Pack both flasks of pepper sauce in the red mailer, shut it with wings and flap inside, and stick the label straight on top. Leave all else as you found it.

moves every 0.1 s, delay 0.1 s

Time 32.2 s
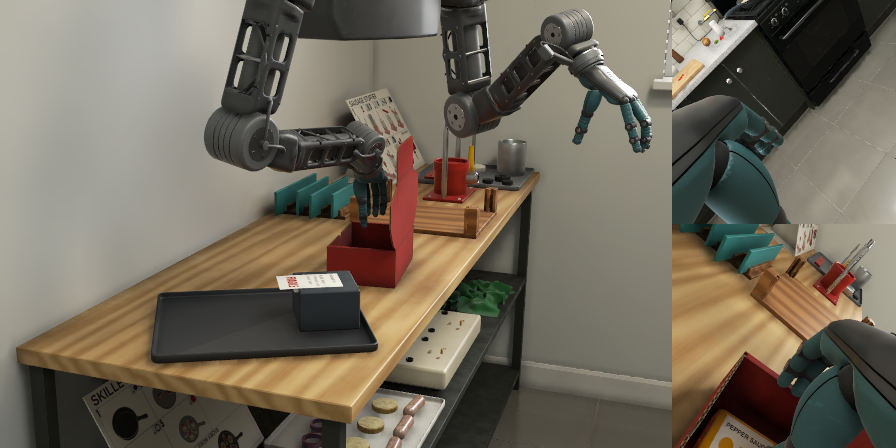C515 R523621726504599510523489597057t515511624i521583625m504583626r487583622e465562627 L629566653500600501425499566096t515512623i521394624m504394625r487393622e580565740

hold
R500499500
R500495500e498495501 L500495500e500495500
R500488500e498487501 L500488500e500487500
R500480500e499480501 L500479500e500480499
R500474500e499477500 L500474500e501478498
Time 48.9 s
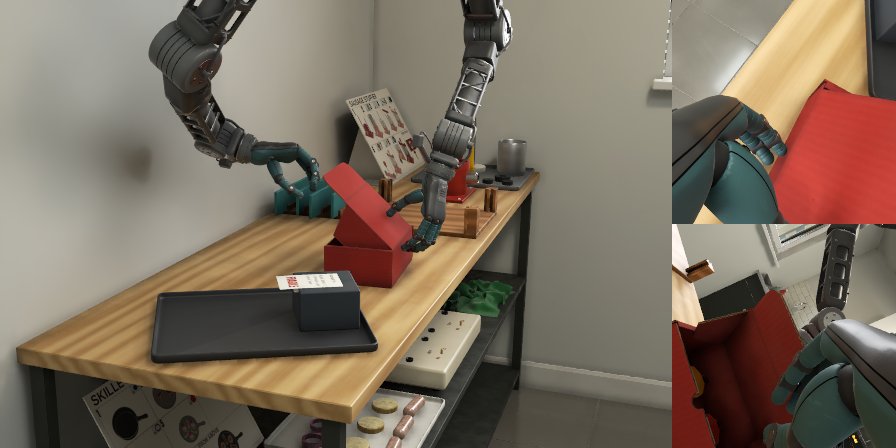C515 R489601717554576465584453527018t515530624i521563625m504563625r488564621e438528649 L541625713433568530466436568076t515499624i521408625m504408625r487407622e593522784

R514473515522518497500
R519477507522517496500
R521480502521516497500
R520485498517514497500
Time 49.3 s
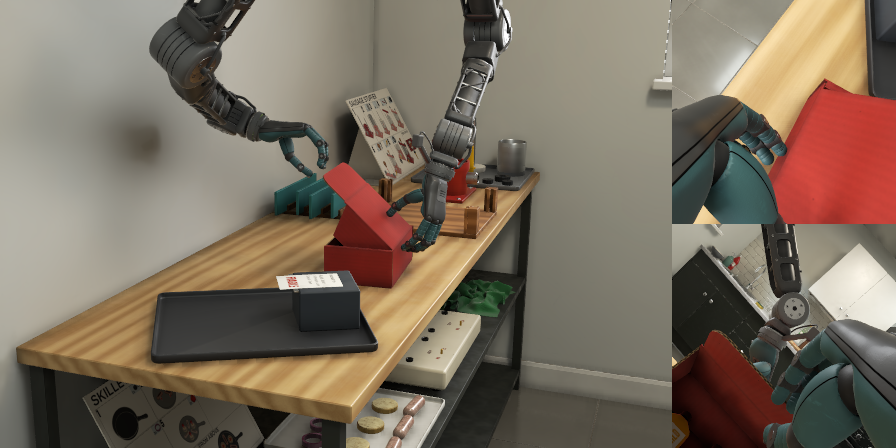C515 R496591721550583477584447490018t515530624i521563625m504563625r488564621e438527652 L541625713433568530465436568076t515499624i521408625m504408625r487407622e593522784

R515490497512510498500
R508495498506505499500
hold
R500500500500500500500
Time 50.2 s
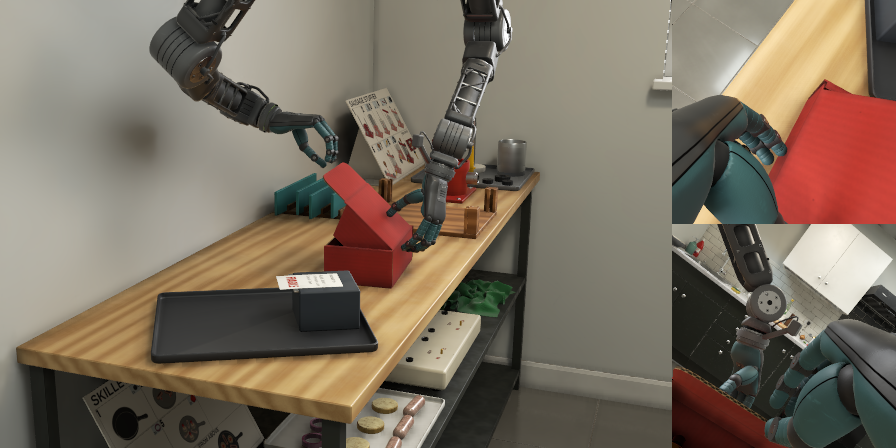C515 R500588721550585482581447476001t516539624i521555624m504554624r488555621e438527652 L541625713433568530465436568076t515499625i521408625m504408625r487407622e593522784

hold
Rm500499500
hold
hold
Lt500500499
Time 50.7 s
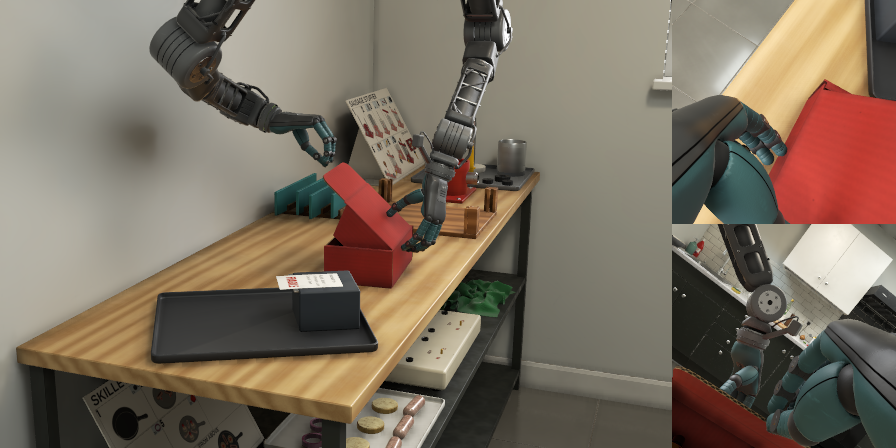C515 R500588721550585482581447476000t516540625i521551623m504550622r488552620e438527652 L541625713433568530466436568076t515499624i521408625m504408625r487407622e593522784

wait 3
Lt500499500
R500501499
R502503498
R504504496
R505505497
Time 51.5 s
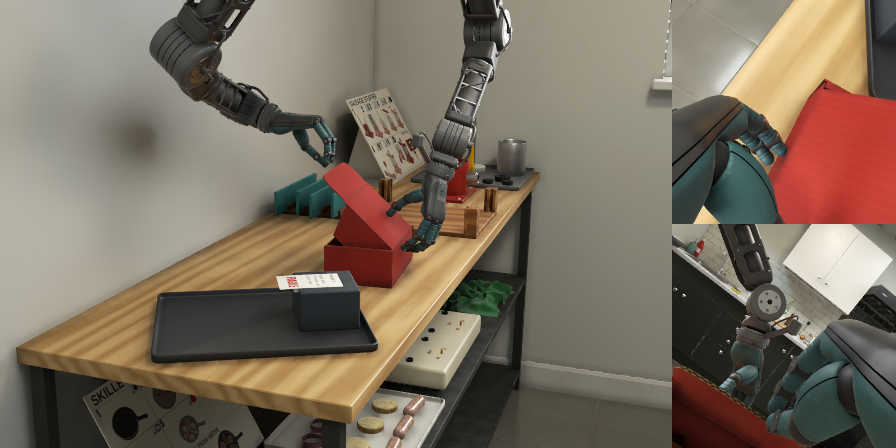C515 R501589720550585482581447477000t516540625i521551623m504550622r488552620e438528652 L541625713433568530465436568076t515499624i521408625m504408625r487407622e593522784

R504506498
R503506499
R502505499 Lt500499501
R500505500
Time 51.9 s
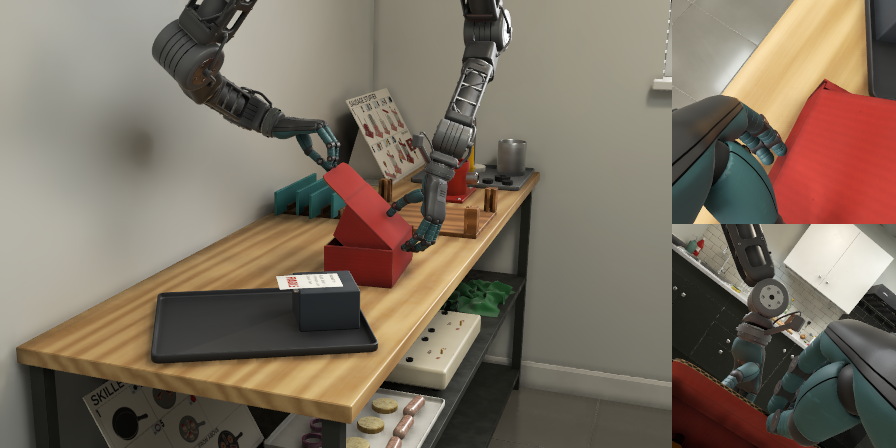C515 R502591719550585482581447477000t516540625i521551623m504550622r488553620e439528652 L541625713433568530465436568076t515499624i521408625m504408625r487407622e593522784

R499506500500500499500t500502499
R498507500500500498500t500503498i499498499m501502501
R498508500499500498500t500505497i499497499m501503502
R499509500499500498500t500506497m501504503
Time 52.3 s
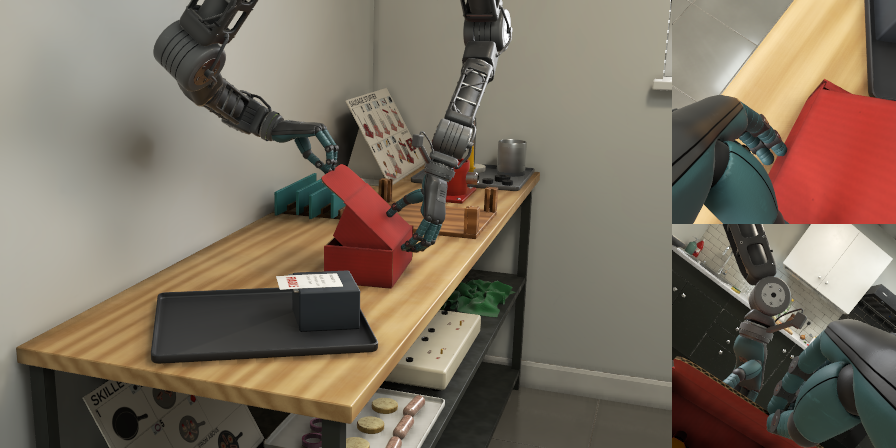C515 R501593720551584482581446477000t516540624i521550623m505549621r488553620e440529653 L541625713433568530466436568076t515498625i521408625m504408625r487407622e593522784

R499510500499500497500i499496498m500505503
R500511500499500497500t500507498m499506504
R500512500499500497500 Lt500501499
R500514499499500497500t500501501i501500500m499502502
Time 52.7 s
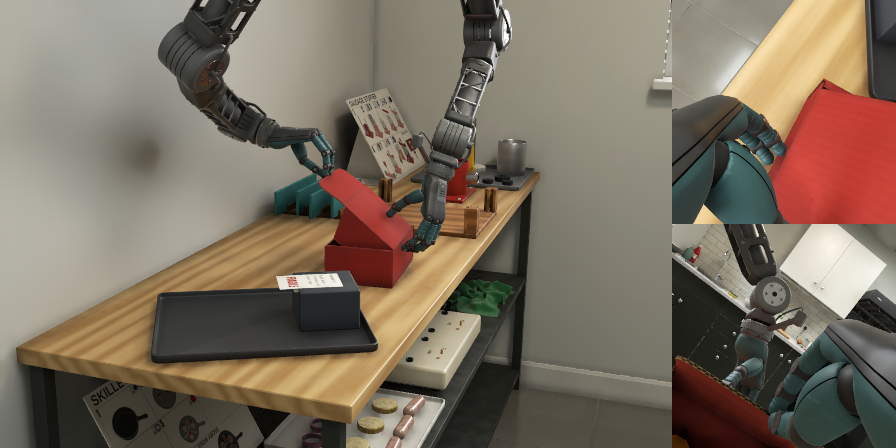C515 R500596720554582481579443477000t515541623i520550623m505549621r488553620e442530656 L541625713433568529465436568076t515498625i520407625m504408625r487407622e593522784

R500515499499500496500m499503502 Li501501501
R501516498499500496500m499505504 Li502502501
R502516498499500496500t501504499i500498500m499508505
R504516497t501506498m499510506
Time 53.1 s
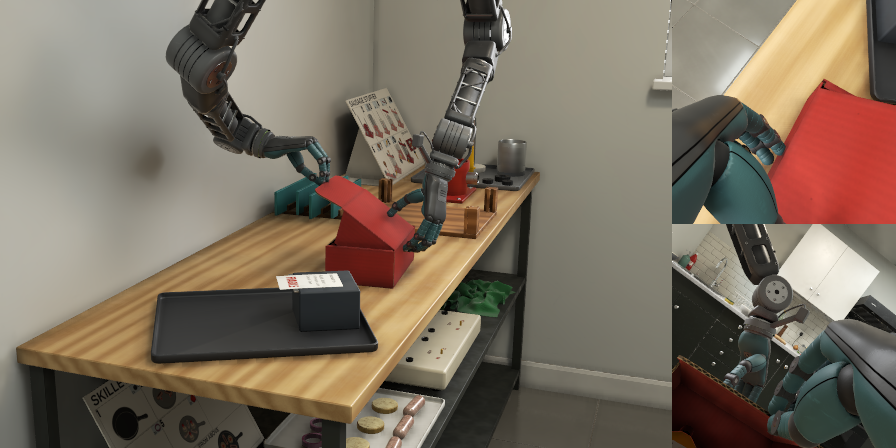C515 R498601721558579480576439478000t515539625i521550623m504547620r488553620e445531659 L541625713433568529465436568077t515499624i520406625m504408625r487407622e593522784

R505515497499500498500t502509497i500497499m500513507 Li502504500
R506515496499501498500t502510496m501515507
R507515496499500497500t502511496i500497498
R507516496500497497500i500498499m501515507 Li502506501
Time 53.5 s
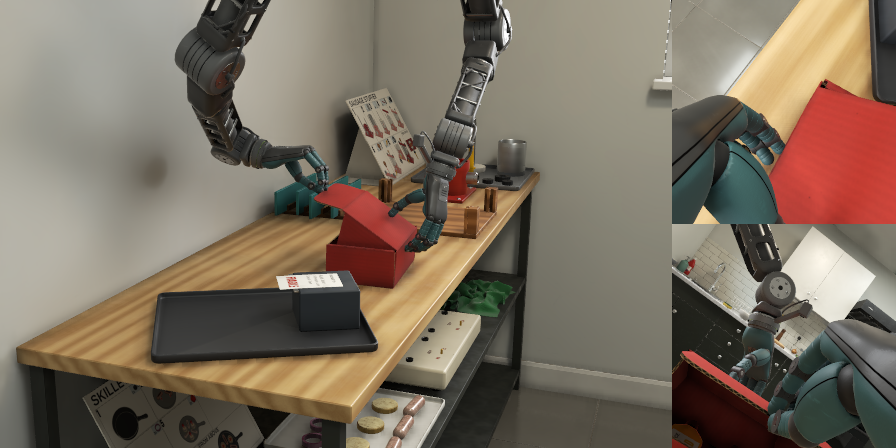C515 R498606721561577479574436479000t516542623i521551623m505549621r488553620e449532663 L542625713433569529464436568078t515499624i520404624m504408625r487407622e593522784

R507516495500493497500
R507515495501488498500t499498501i499499500m499494497 L496500500500501501500i502507501
R508514494502485499500t499496502i499498499
R508513493502481501500t499496502m499487494 Lt500499501i502507502
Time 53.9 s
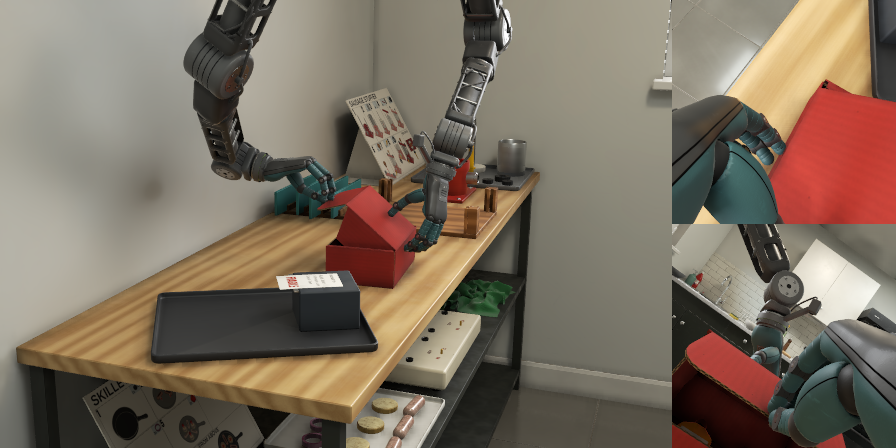C515 R500611720565575488574434487000t515541624i521551624m505557625r488553620e451535658 L542625713433568529464436568078t515500624i521406625m504408625r487407622e593522784

R507512493502478502500i500498499m500493496 Lt500498501
R505511493502476503500t500502499m500499499 Li501507501
R503510495502477503500t500506497m500502501 L497500501i500504501
R502510495501478503500r500504503 Lt500496500i499502500m500501500r500505500
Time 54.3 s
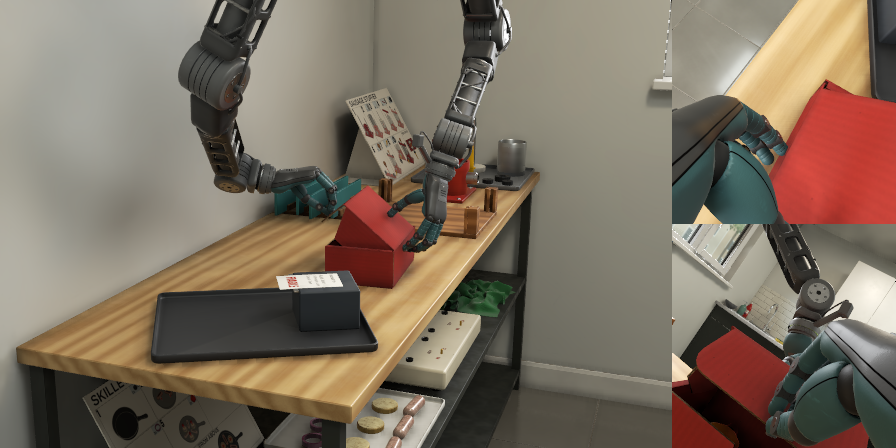C515 R502616719562578512577437510000t515539624i521550623m504549621r488550618e452537640 L541625713433568529465436568075t515498625i522408626m504408625r487407622e593522784

R503510496501479502500t500503499r500506504 Lt500493500m500502500
R505510496501480501500t500502500r500508504
R506510497501483501500r500509504 Lt500504499i500501499m500499500r500496500
R507509497500490500500r499510504
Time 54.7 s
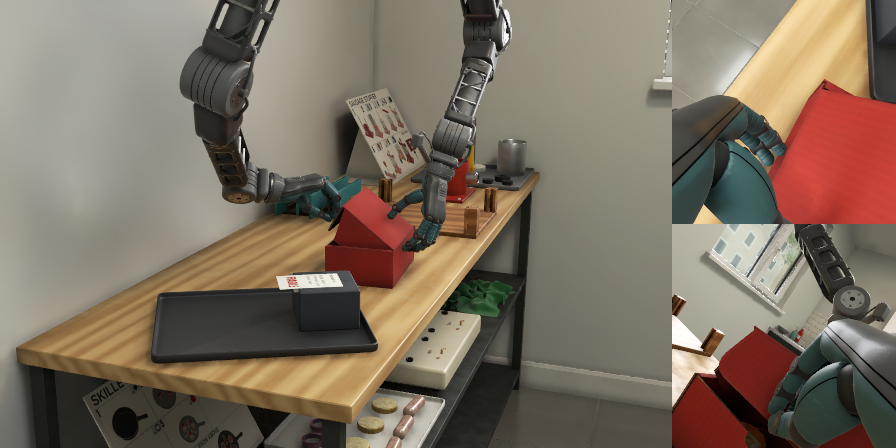C515 R503619718556579526574438528000t515540624i521550623m504550621r488552620e456539628 L541625713433568529465436569069t515492625i520407626m504409625r487412622e593522784

R508507498500496500500r498507503 Lt500506500i501502500
R508505499r498503501
R507504499r498498498 Li501503501
Rr499495496 Li501504501
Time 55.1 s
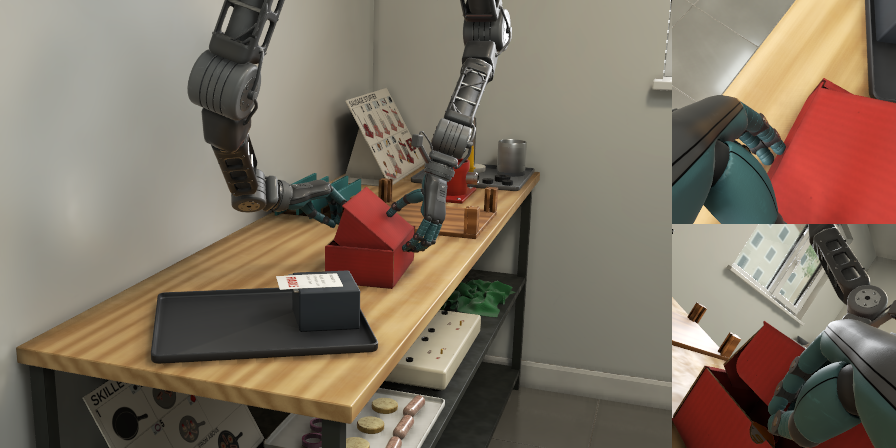C515 R505621717554579529572438532000t514540624i521551623m504550622r487557622e458539627 L541625713433568529465436569077t515499624i521406625m504408625r487407622e593522784

Rr500493496
Rr501493496 Li501504501
Rr502496499 Li501504500
Rr502501502 Li501505500
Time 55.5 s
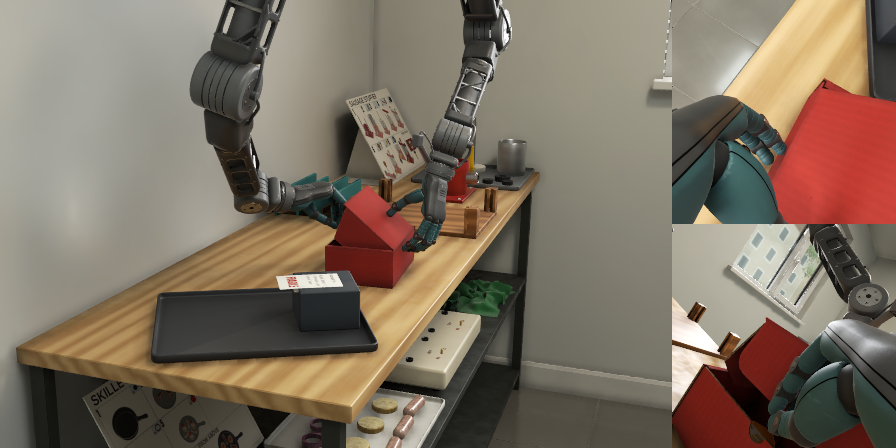C515 R506622717554579529572438532000t514540624i521551623m504550622r488546616e459539627 L541625713433568529465436569077t515499625i521406625m504408625r487407622e593522784

Rr501507505
Rr501512506
R502500500r500515506 Lt500503500i500501501m500497500r500497500
R504498500r497514505 L497499501499500499500
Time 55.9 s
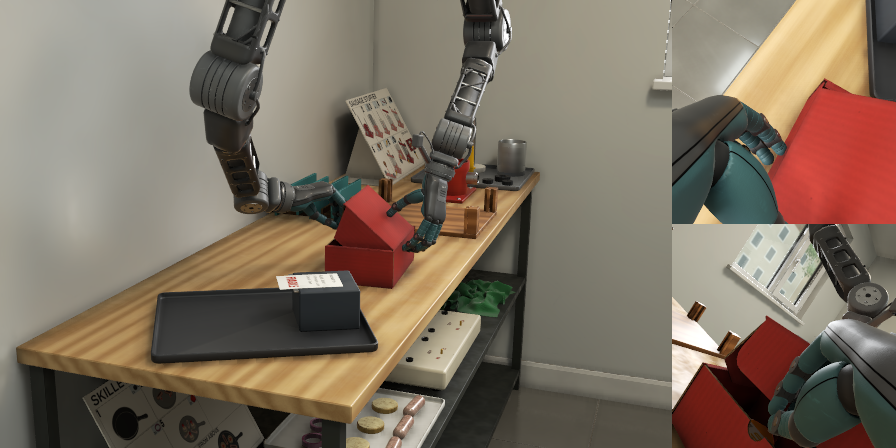C515 R506622717554579529572438532000t514540624i521551623m504550622r490551620e459539627 L541625713433568529465436568077t515500624i521407625m504408625r487407622e593522784

R506496500r495511502 L495499502t500503500
R506496500r496506500 L494500503499500498500i501500501
Rr497500498 L495500502498500497500
R501500501r499494496 L496501501498500496500i501499500
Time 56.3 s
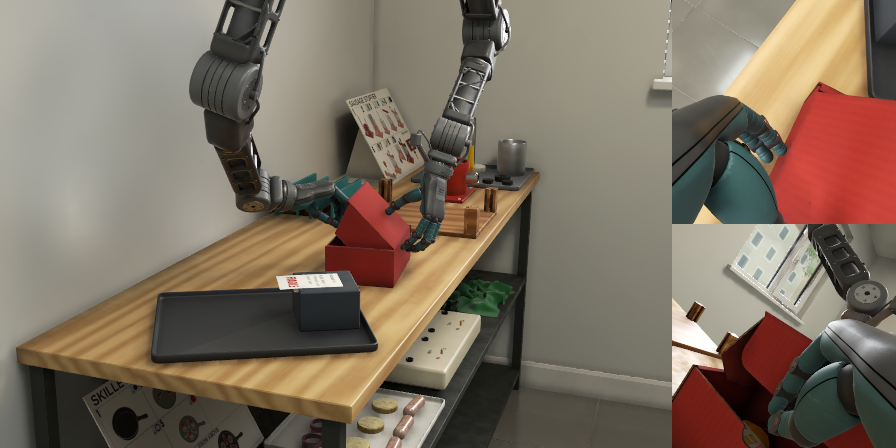C515 R507621717554579530572439532000t514540624i521551623m504550622r486559622e459539626 L540624714434570529464437569083t514503624i521407626m504405625r487404622e592521785

R498501501t501502499r500494497 L496501501498500495500t501498500i500499499
R497503501r500496498 L496501501498501494500t500493501i500501500m500502500
R497504500r500499499 L496501501498501494500t500488501i499503500m500503500
R497504501 L497502501498500494500t500491501i500502500r500506500
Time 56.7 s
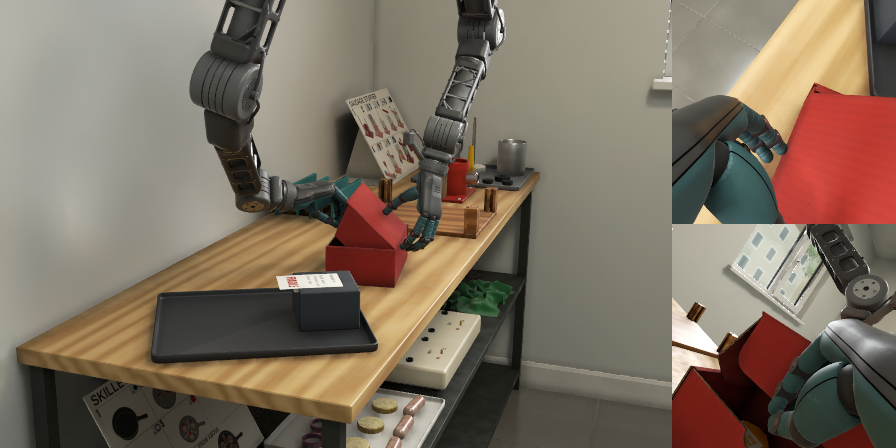C515 R506622717554579530572438532000t515540624i521551623m504550622r486550617e459539627 L539624714440575528460442571082t515503624i521406626m504407625r487404622e589521786

R497505501 L497503501498500493500t501493501i500502500
R497505501 L496503501498500493500t501494501m500501500r500506500
R498504501 L496503501498501493500t501495501i500501500
R500502500 L496504502497501492500t501496500
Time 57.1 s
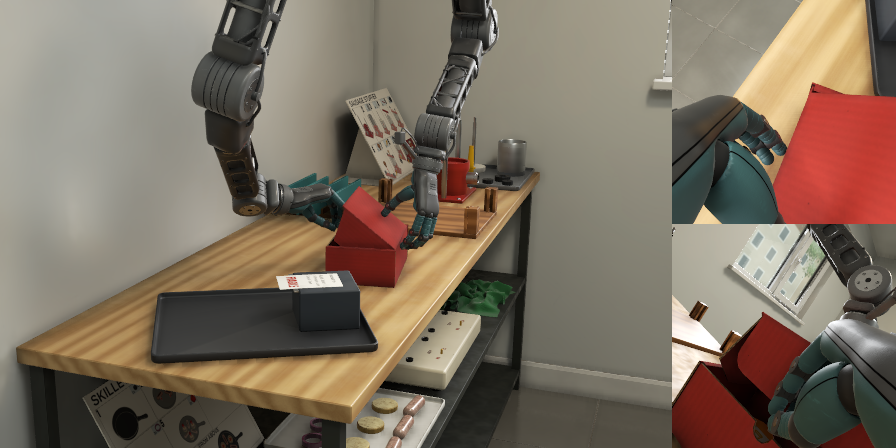C515 R504624718554579529572438532000t515540624i521551623m504550622r487549616e459540629 L539624714446580527456446572080t514503624i521407626m504408625r487411622e585521788

R500500500r499502501 L495504502497501490500i500499500
R497497501 L494505503497500490500t501496501m500497500r500493500
R493493503 L494505503497500490500t501497501i500498500
R488490505 L494506504496500489500m500497500
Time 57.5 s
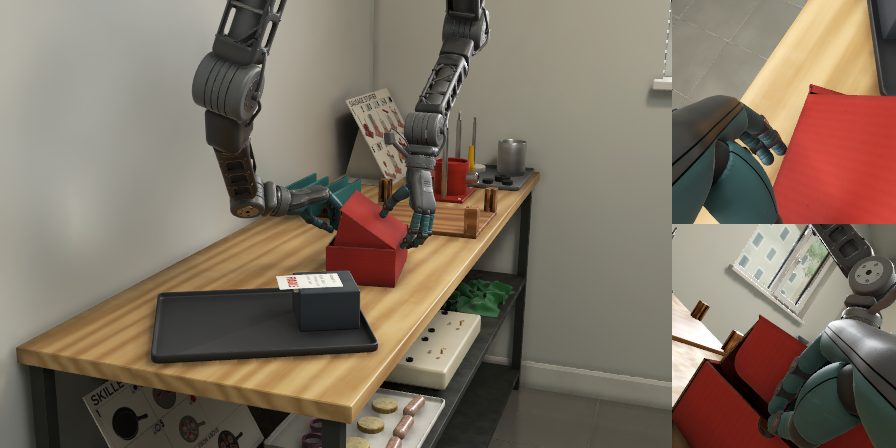C515 R503623718554579529572438532000t515540624i521551623m504550622r487548616e458540629 L538625714454585526452452574083t514504624i521406626m504407625r487408622e579521789

R484487506 L494505504496501488500t502496501
R483482506 L494505503496501487500
R484479504 L497505501496501486500
R485477504 L497505502496501486500t500495501
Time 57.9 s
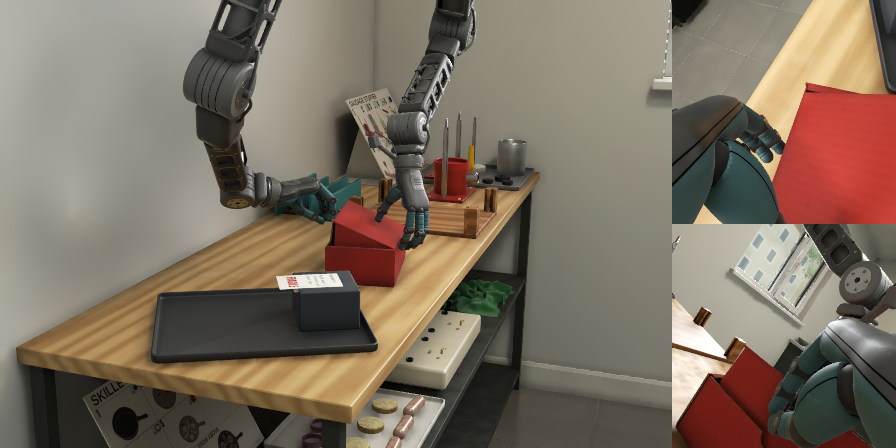C515 R497618720554579529572438532000t515540624i521551623m504550622r486551617e454537627 L537626714468592523447463576084t516504624i521405626m504405625r487404622e570520791

R486479504 L497505502496501486500
R488483503 L497505502496501486500t499494501
R492488502 L498504501496501487500
L499504500497501490500t499495500
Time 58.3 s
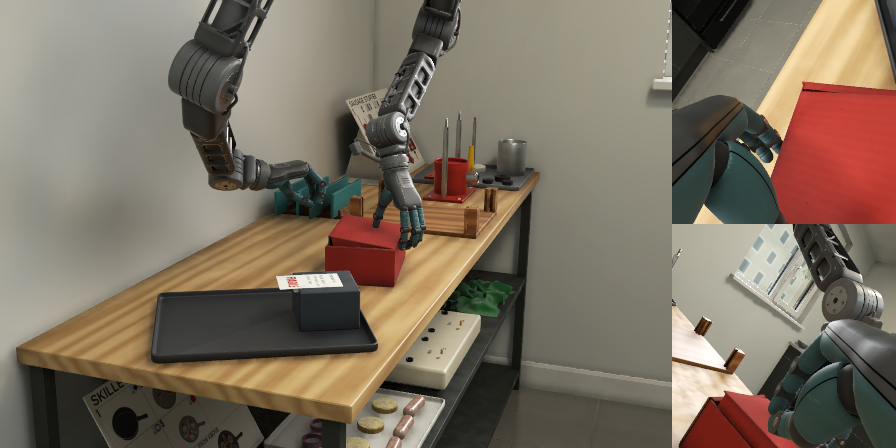C515 R492610721554579529572439532000t515540624i521551623m504550622r486551617e449535625 L536628715485597519443476578082t516502625i521405626m504405625r487404622e561520791

L500503500498501493500
Li501500500
R500500500 L501499500499500498500
L503488500t499495501
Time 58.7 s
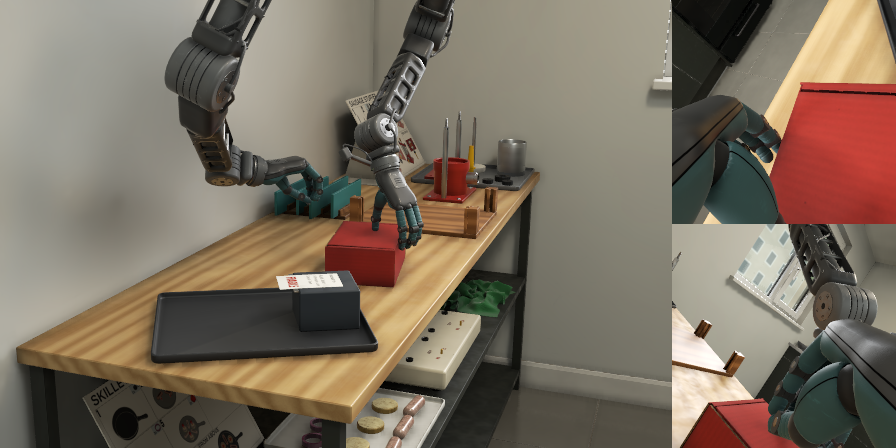C515 R492609721554579529572439532000t515540624i521551623m504550622r486551617e449535625 L536628715492598517442482579082t515502624i521405625m504405625r487404622e559520790

L503477500
L504471500t500501500
L503473500t500503500
L503478499
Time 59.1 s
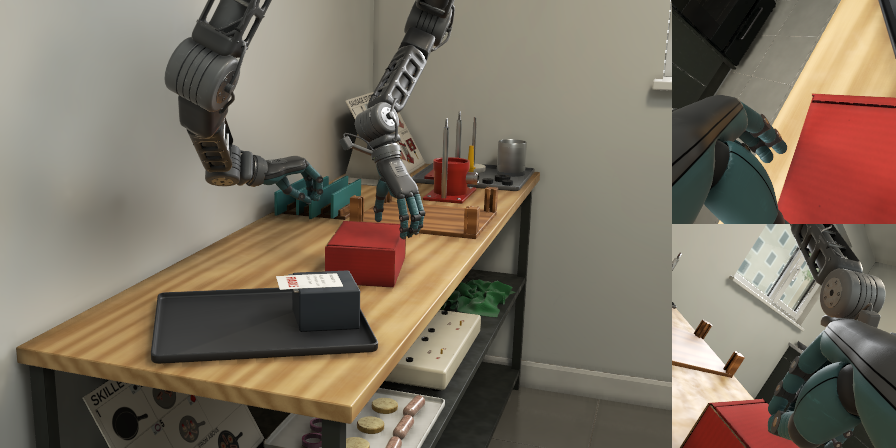C515 R491609722554579530572439532000t515540624i521551623m504550622r486551617e449535625 L537619715493598517442482579079t515499625i521405626m504405625r487404622e561515795

L501484500t500502500
hold
L500498500
hold
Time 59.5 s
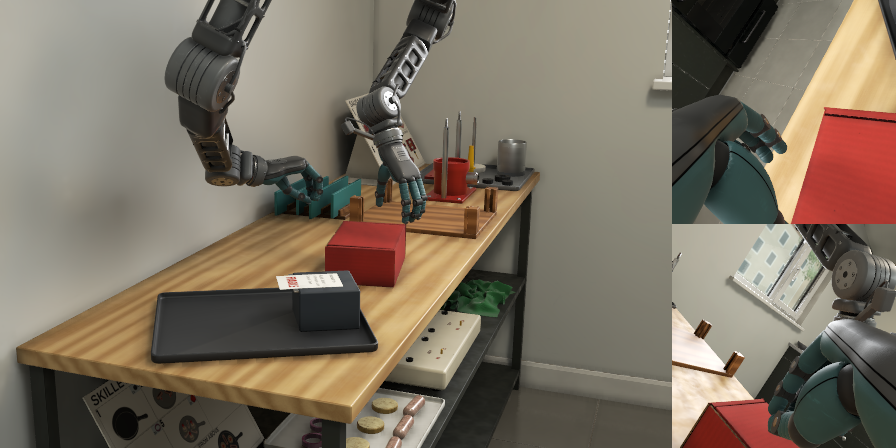C515 R492609721554579529572439532000t515540624i521551623m504550622r486551617e449535625 L537614715493598517442483579081t515501625i521405626m504405625r487404622e561513796

hold
R497502487500501500500t500490500i500514502m500514503r501512504
R493505472500502499500t500486500i500516502m500516503r500515504
R488509454500504498500i500515502m500516503r500515503
R487510446500505498500r501508501
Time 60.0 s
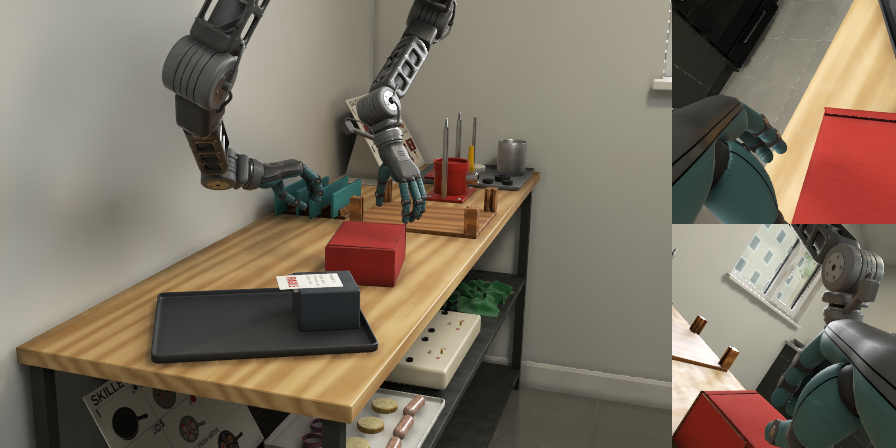C515 R489611712556578528572438530022t515528624i521565625m504565625r486565621e448533619 L537614715493598516441483579081t515501625i521405626m504405625r487404622e561513796

R485510439500505498500i500503500
R484509437500505498500m500501500
R482509437500505498500
R483510438500505498500
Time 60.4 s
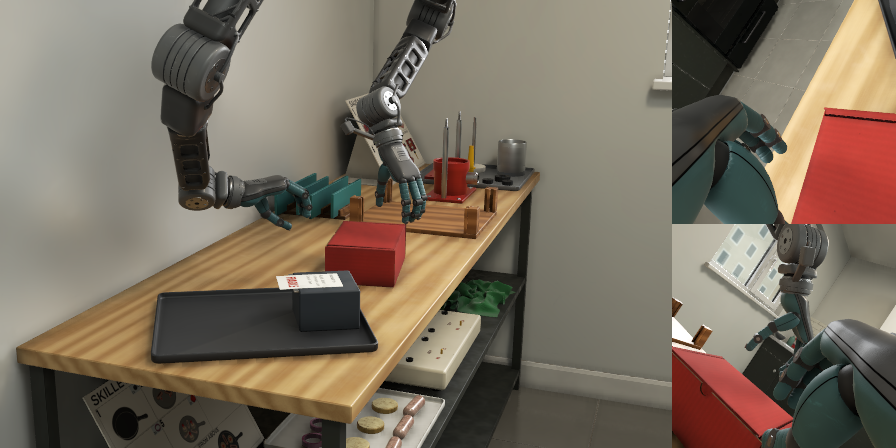C515 R483614686560576524572436525028t515526624i521568625m504569625r487568621e446527608 L537614715493598516441483579081t515501625i521405626m504405625r487404622e561513796

R483510437500505498500
R484510437500505498500
R484510437500505498500
R486511438500506498500
